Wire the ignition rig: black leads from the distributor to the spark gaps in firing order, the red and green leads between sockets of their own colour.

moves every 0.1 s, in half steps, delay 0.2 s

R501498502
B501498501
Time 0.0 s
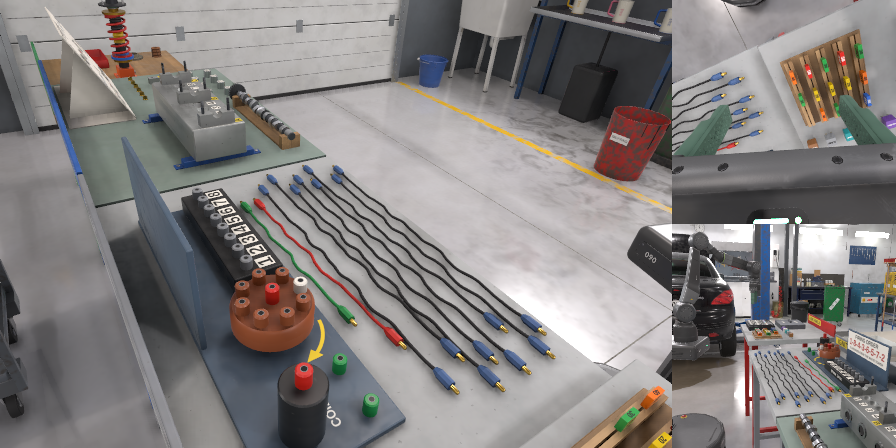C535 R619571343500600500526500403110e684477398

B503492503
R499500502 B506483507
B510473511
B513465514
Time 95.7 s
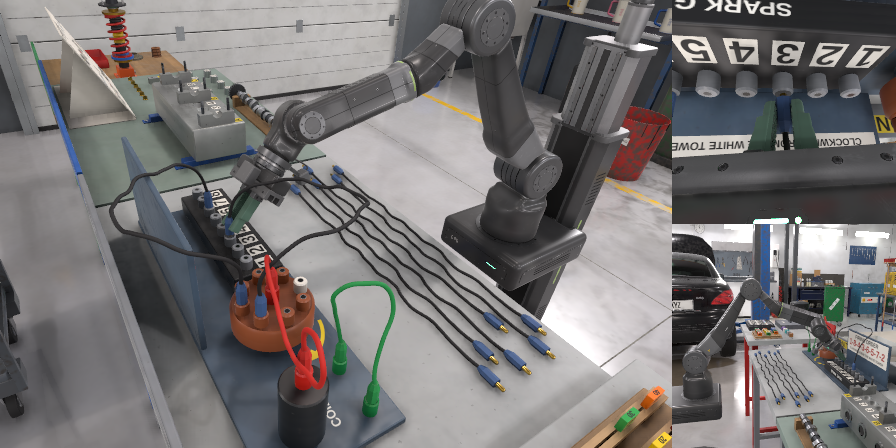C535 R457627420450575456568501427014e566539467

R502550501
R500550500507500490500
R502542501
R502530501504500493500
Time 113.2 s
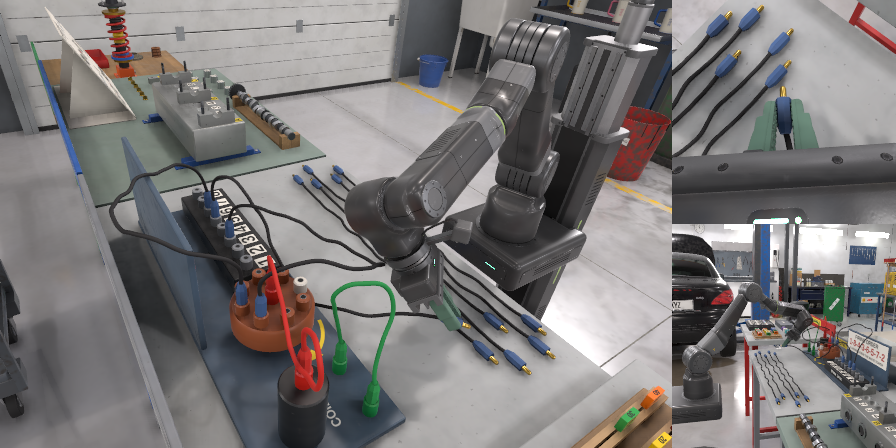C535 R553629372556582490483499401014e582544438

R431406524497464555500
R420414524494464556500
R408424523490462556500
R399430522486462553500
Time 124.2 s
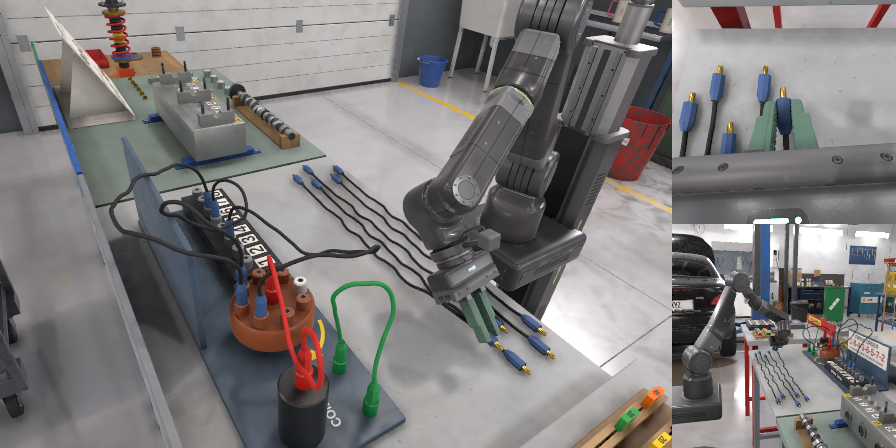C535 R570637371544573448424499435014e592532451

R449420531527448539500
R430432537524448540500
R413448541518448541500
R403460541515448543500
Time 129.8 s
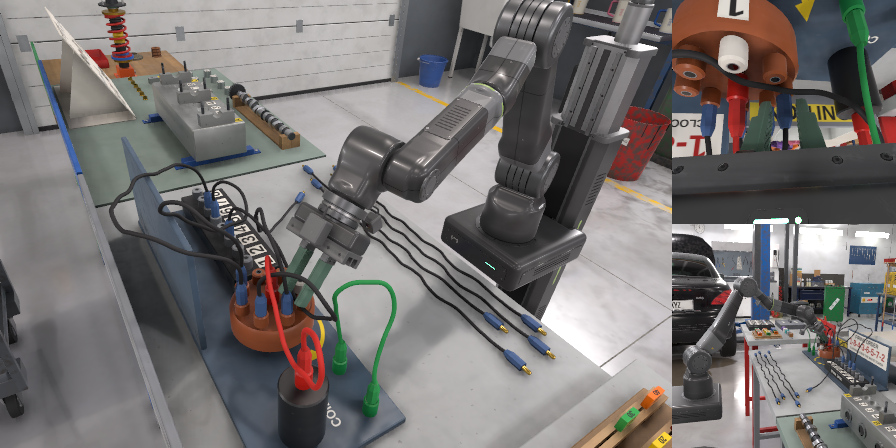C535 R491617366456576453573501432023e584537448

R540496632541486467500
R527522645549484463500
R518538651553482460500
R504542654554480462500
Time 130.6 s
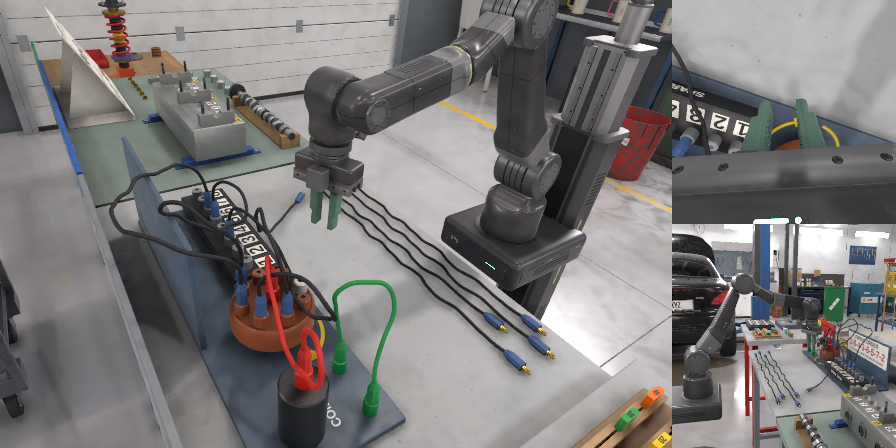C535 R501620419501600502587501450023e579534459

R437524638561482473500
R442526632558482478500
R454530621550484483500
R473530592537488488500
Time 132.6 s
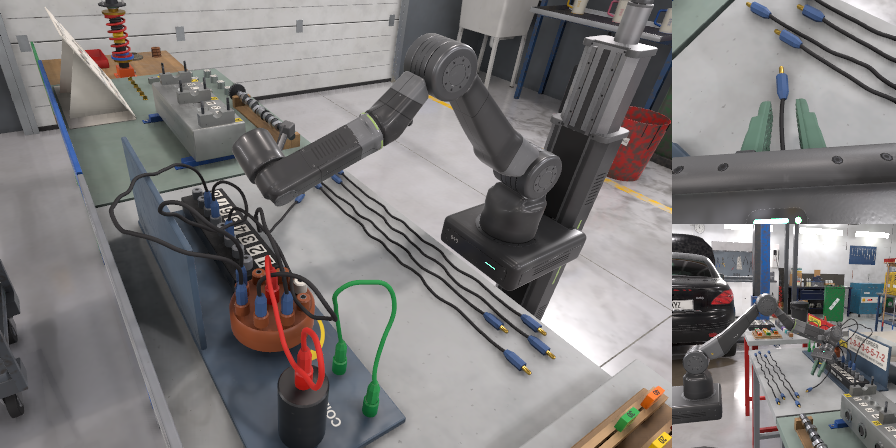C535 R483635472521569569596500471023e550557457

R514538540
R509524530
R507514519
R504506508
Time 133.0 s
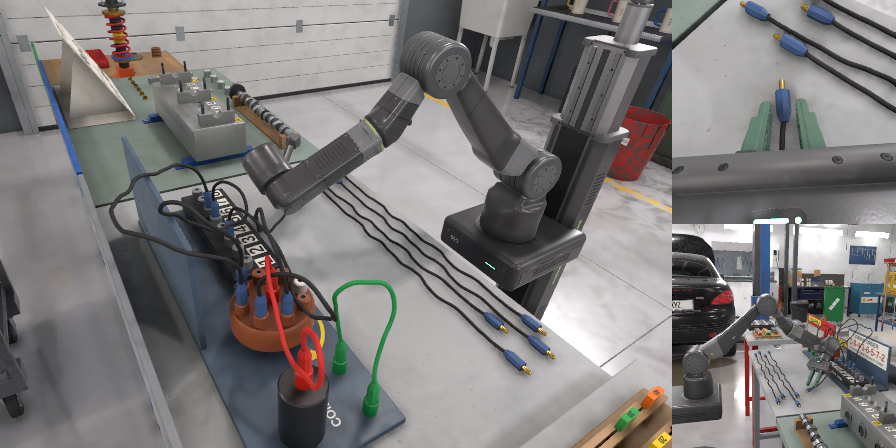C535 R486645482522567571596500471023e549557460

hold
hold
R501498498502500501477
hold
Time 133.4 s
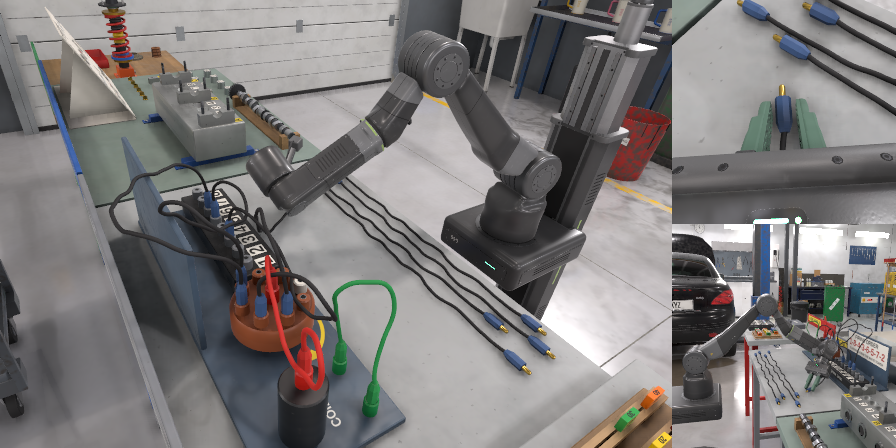C535 R487647484522567571596500471023e548557461

hold
hold
hold
hold
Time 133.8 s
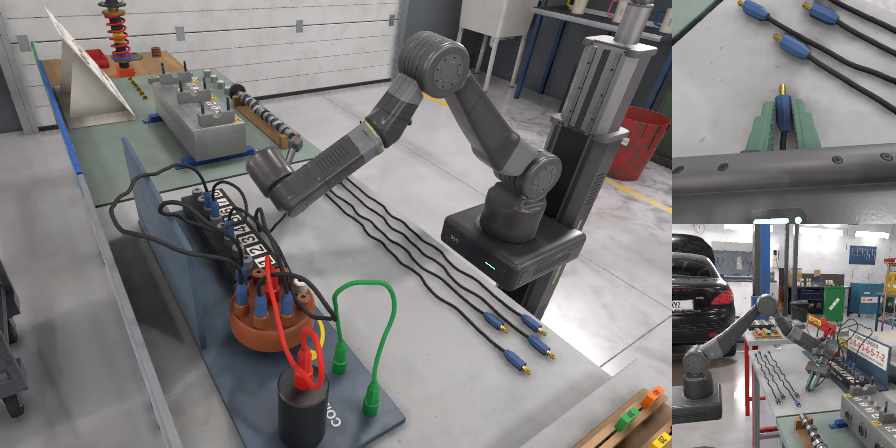C535 R487647484521567571596500471014e548557461

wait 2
R503482499492502502500
R502464494482506505500
R495446482468512512500
R487438465455516518500
R475438443444520523500
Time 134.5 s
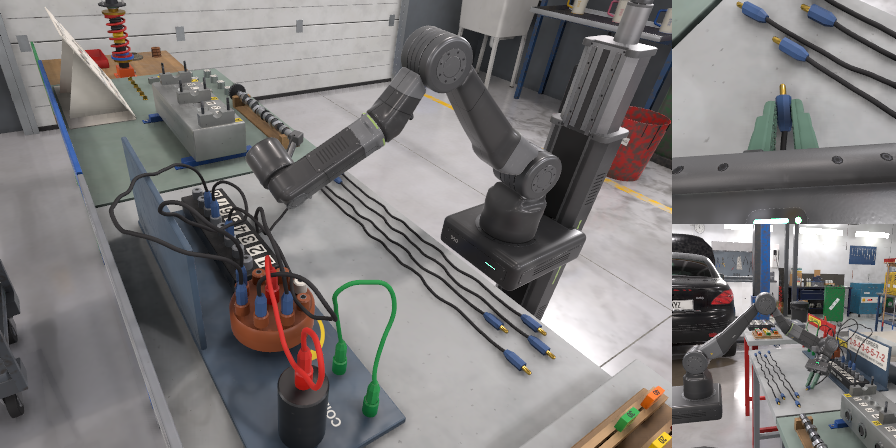C535 R487643483521571567595500469014e550554463

R468446426439520527500
R460456416440522530500
R456460411440522532500
R455464408441522535500
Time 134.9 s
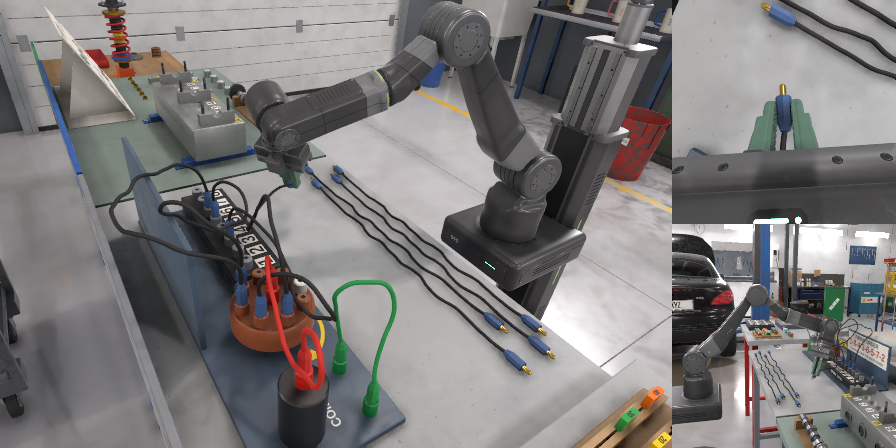C535 R482631472515593532590501456014e558544470

R452464409441522538500
R450464409445522540500
R446466411446522541500
R444470415450520543500
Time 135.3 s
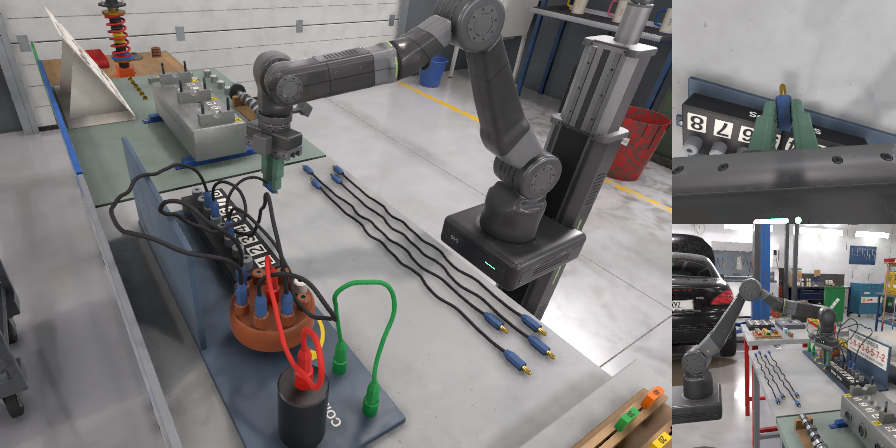C535 R472624453492599489581500442014e564538474

R442478421455520542500
R448494437465516535500
R459514454476512525500
R474522473487506513500
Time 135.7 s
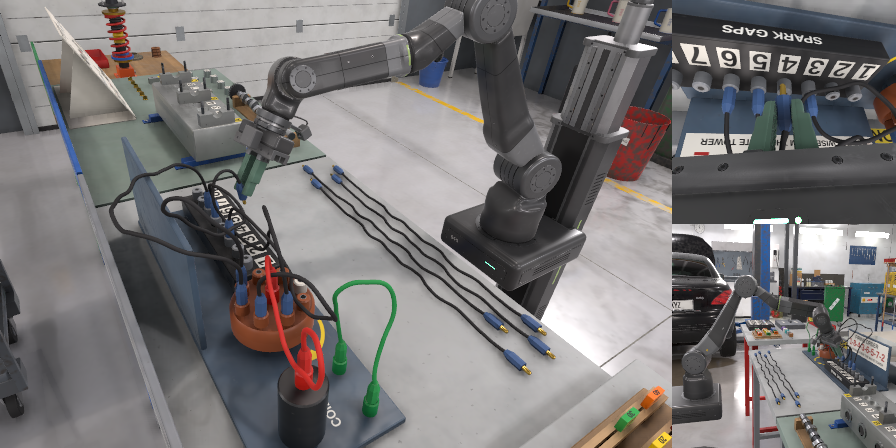C535 R459617435460582459571500430014e568535475

R489520488
R498512496499500502500
R501504498
hold
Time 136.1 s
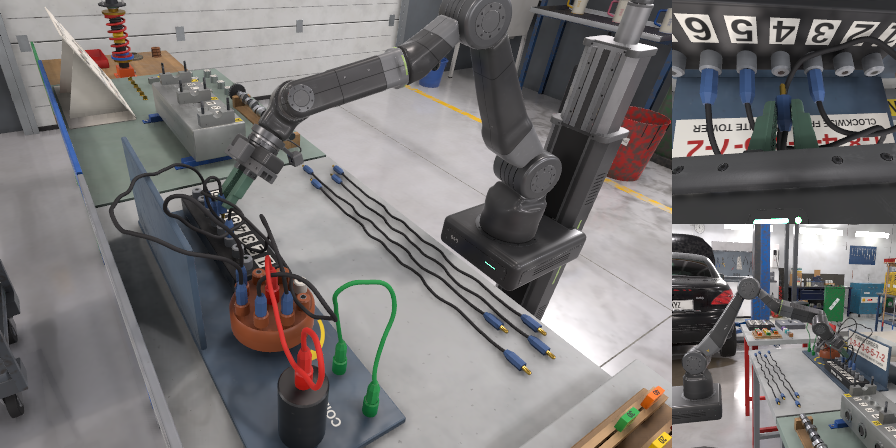C535 R453621428449572453567500426014e565538473

hold
R501506498
R501514498501500498500
R501516498
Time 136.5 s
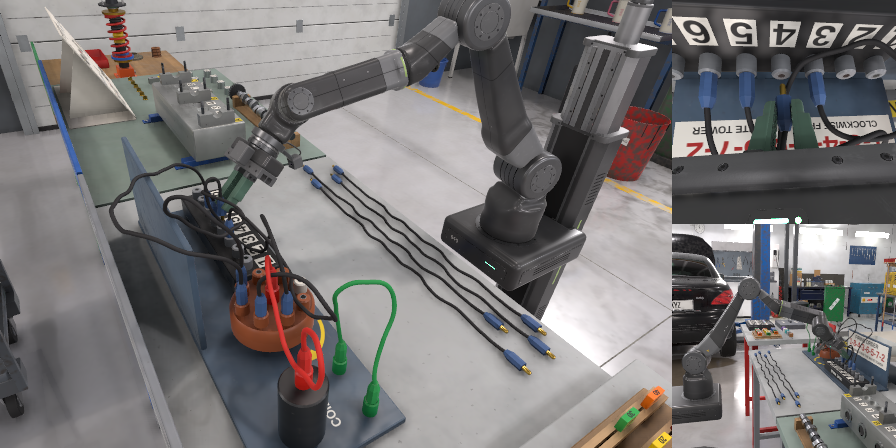C535 R453621428448571453567500426014e565538472

R502512501
R502512501
R502516501
R503522499503500499500
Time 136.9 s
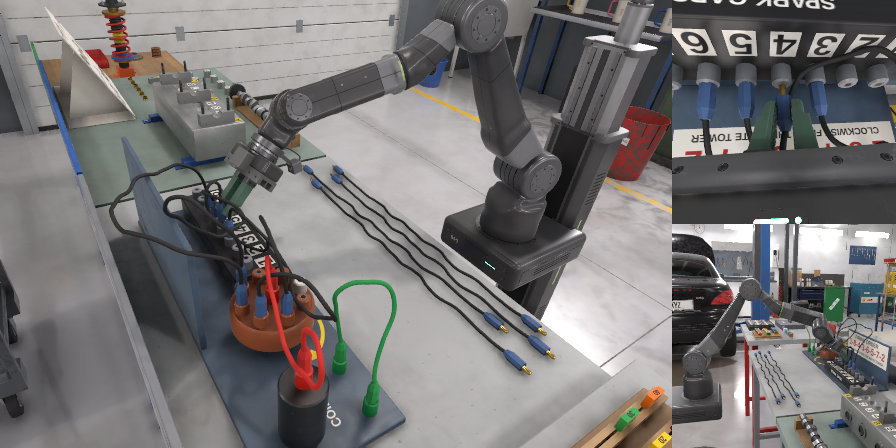C535 R452625428449572453567500426014e564539472

R503528499
R503536499503498495500
R503540499504498493500
R503546499
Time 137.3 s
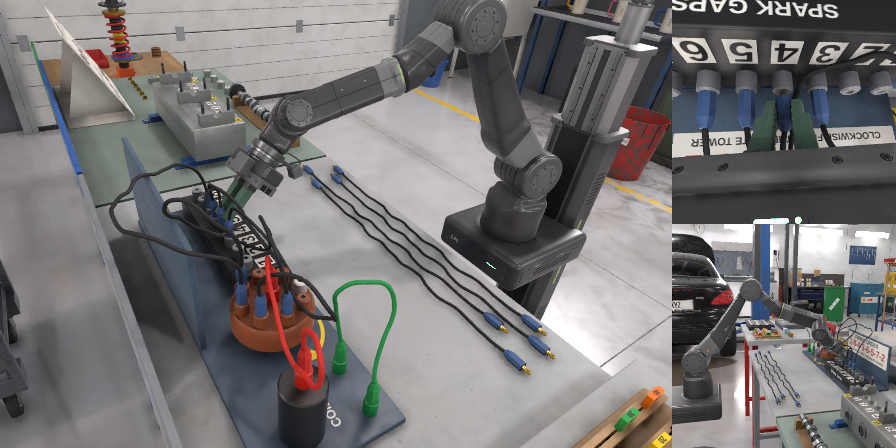C535 R452627428448571453567501426014e563539471

R503552499
R501552498507500490500
R501546498
R503532499
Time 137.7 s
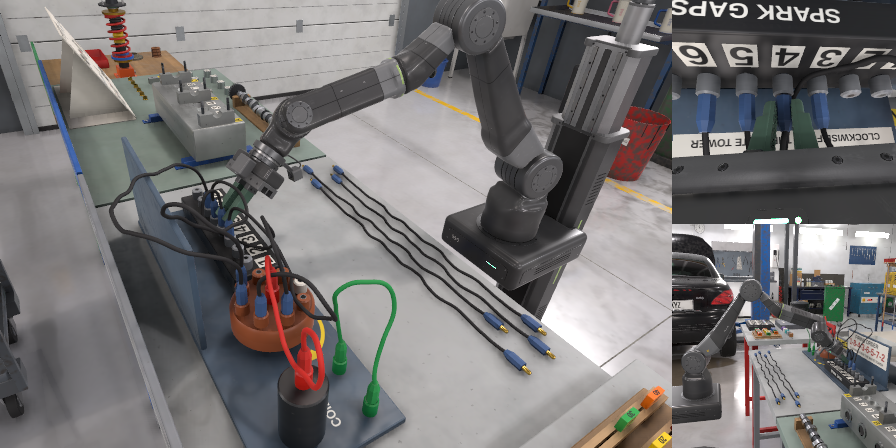C535 R452628428447570452568501426014e562540471

R503520499504500493500
R503508499503500495500
R504498501502500497500
R504496501
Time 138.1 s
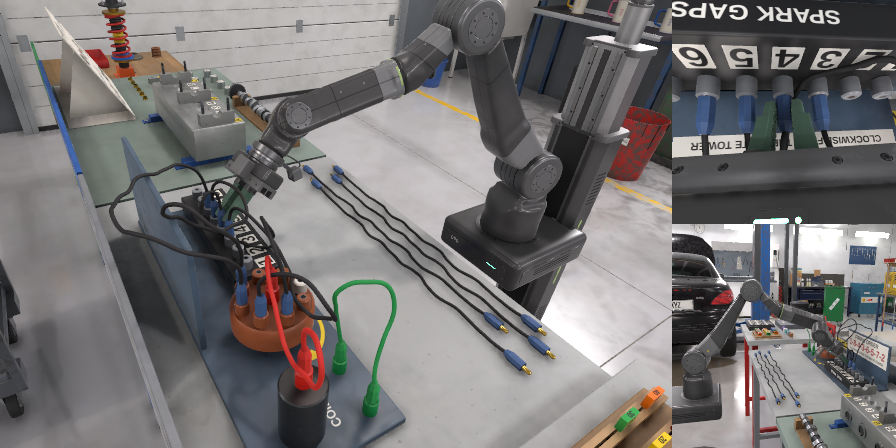C535 R452628428448571453567501426014e563540471

R504494501
hold
hold
R503496499500500500500
hold
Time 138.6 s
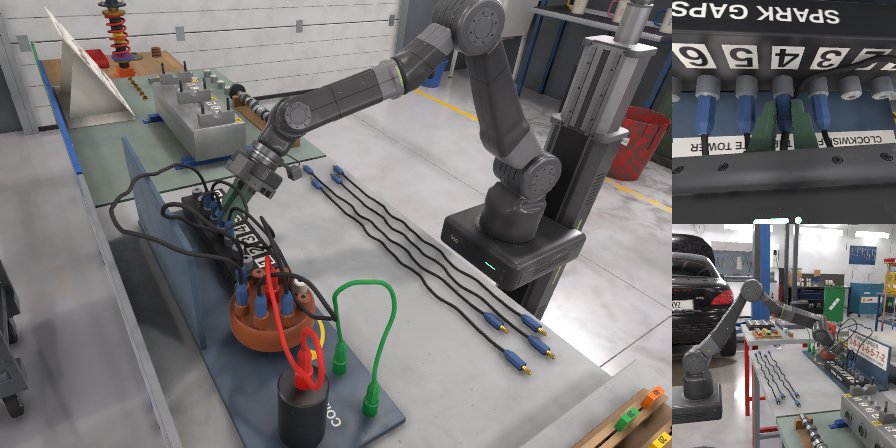C535 R452628428449572454567501426014e563540471

hold
hold
R504498501500500500510
R504498501500500500509
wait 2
R505494503
R511482509500498500500
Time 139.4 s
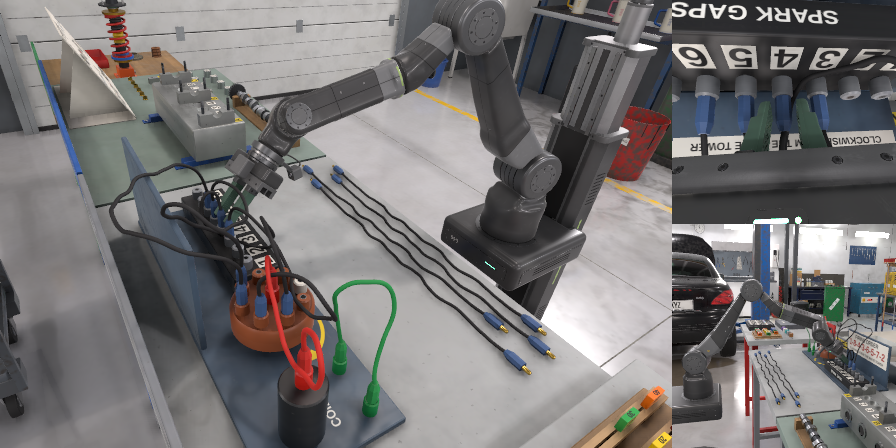C535 R453628428448572454567501426024e563540471

R524468521502496497500
R543458533508488491500
R558454543517480485500
R565464550528470475500
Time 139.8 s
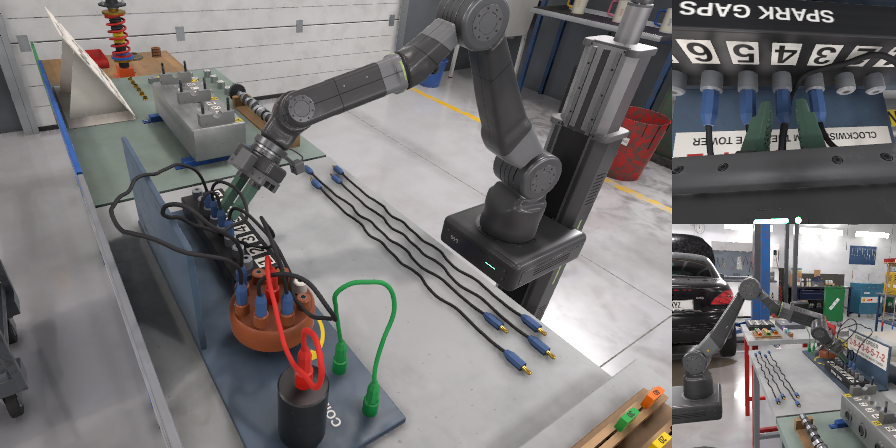C535 R455625430450573454568500427023e566537473

R570480551536462471500
R571496552543458471500
R573506553546456473500
R572512555549456477500
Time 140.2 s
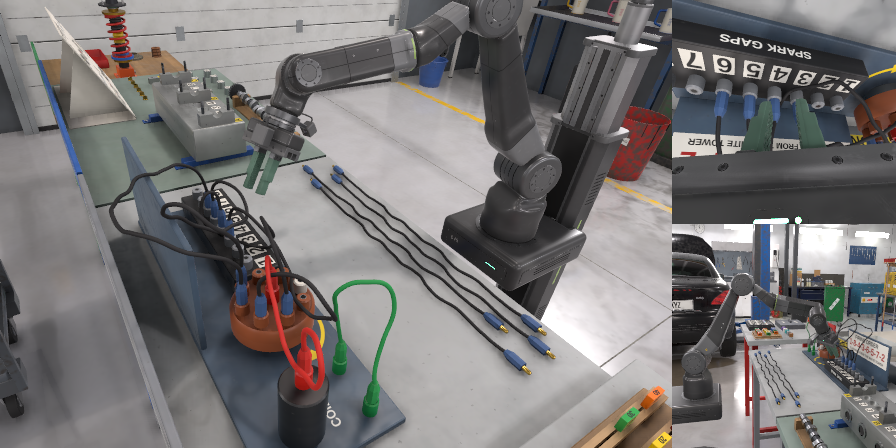C535 R468617440471587460582501443023e571533477

R571516556551456481500
R570518558553456485500
R565518557553456489500
R561516560553456492500
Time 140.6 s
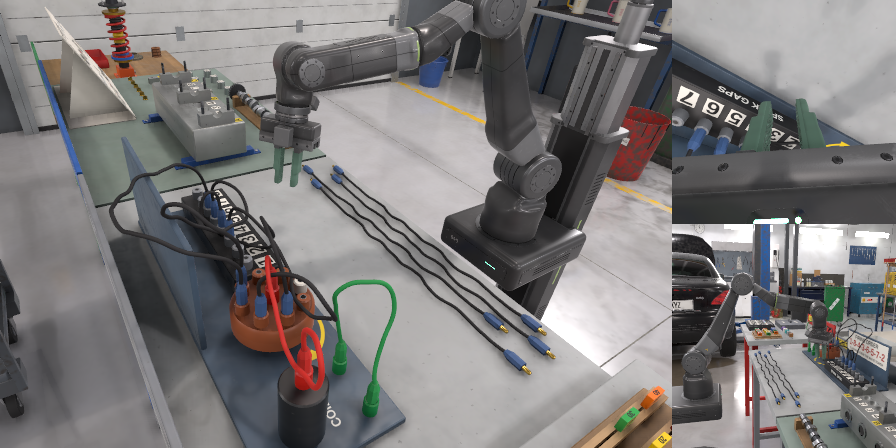C535 R483619451495599488596501472023e572533475

R557516562554458498500
R552518563554458502500
R547518562553456506500
R542518564553456511500
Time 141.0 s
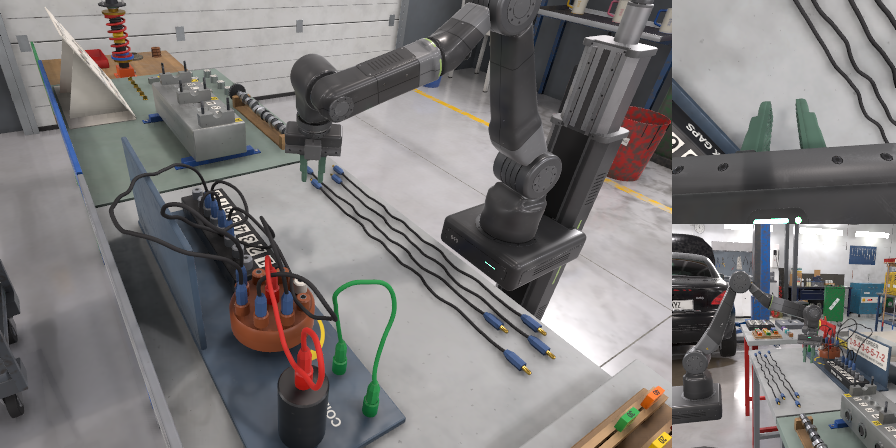C535 R495623464499597526600501504023e578530472

R535520564549458516500
R520526564544460517500
R507528558536466514500
R499526542524478511500
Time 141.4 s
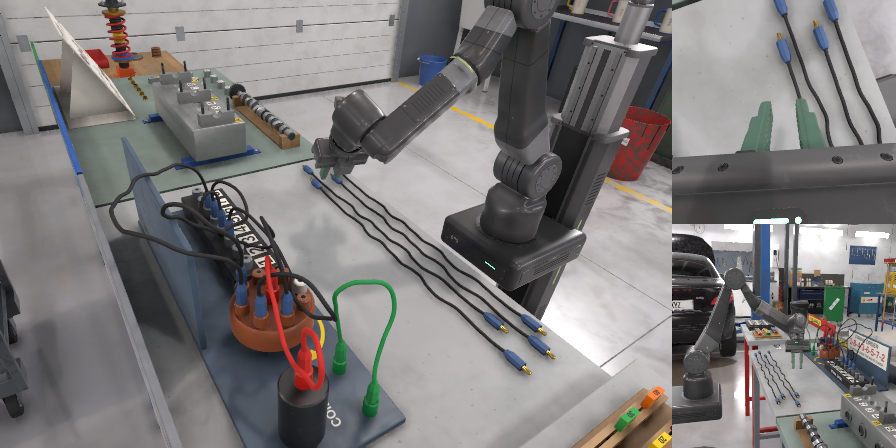C535 R504627478478579557594501535023e585527472

R494520527514488507500
R497510512507494504500
hold
R502498501
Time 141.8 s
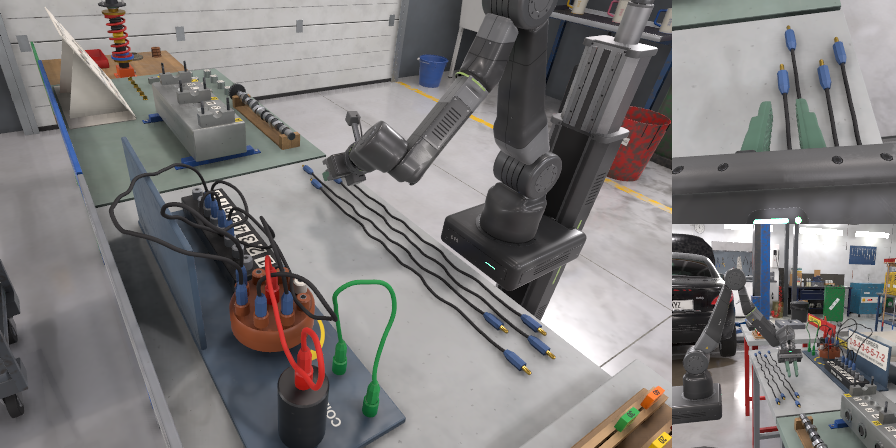C535 R504633487461565566586499551023e583528472

hold
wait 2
R501498503
hold
hold
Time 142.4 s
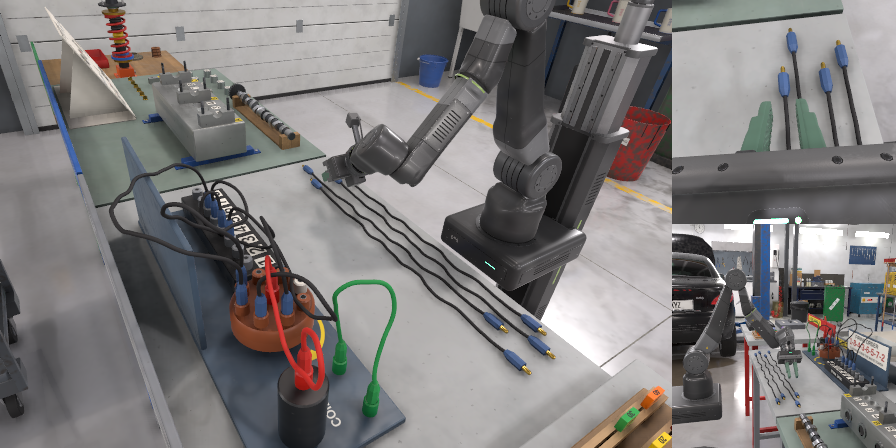C535 R504633488460564566585500552023e583528472

R502498501
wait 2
R496506509
R488514521
R479530536500498500500
R472540546
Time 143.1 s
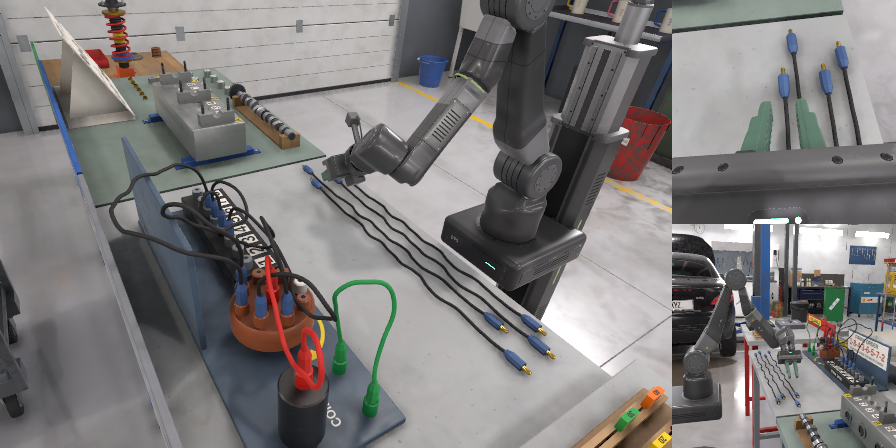C535 R504634488460564566585500552023e583528472

R471542548499498502500
R476536539
R484526528
R492516516
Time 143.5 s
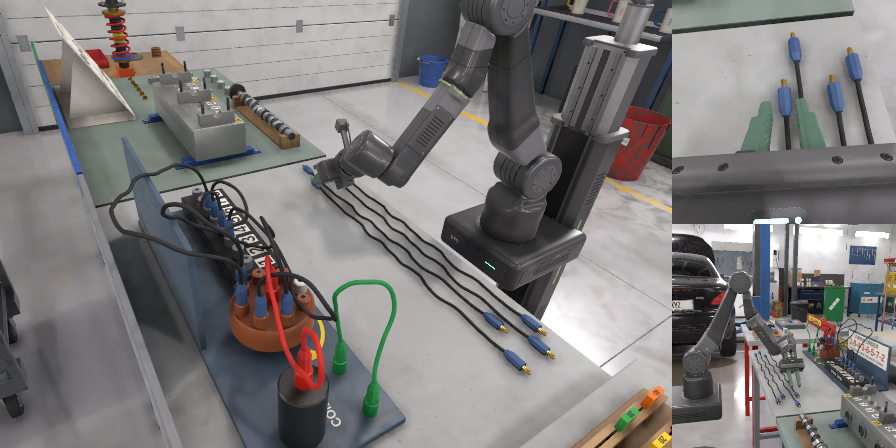C535 R498641497459564565585500553023e574532475

R497506508
R501500503
hold
R502498501500498500496
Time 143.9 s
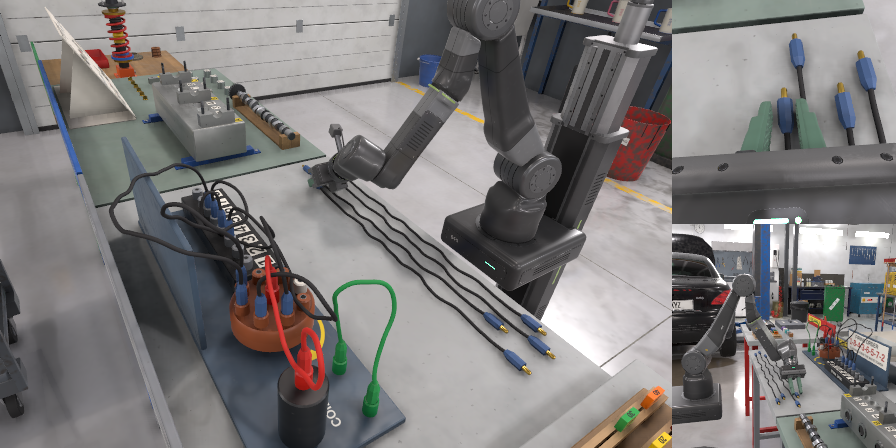C535 R495646501459564565585500553023e570534477

hold
R503498499500500500500
hold
R501498498
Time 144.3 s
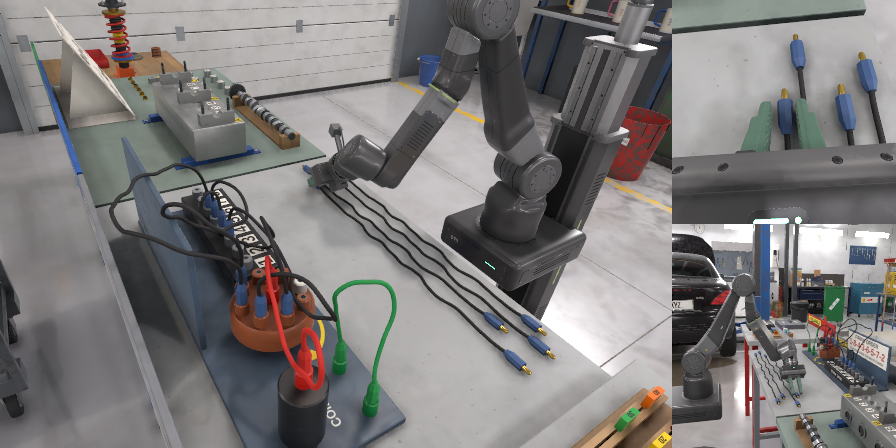C535 R495646502458564564584500554023e570534477

R498498499
R498500499
R500502500
R500506500
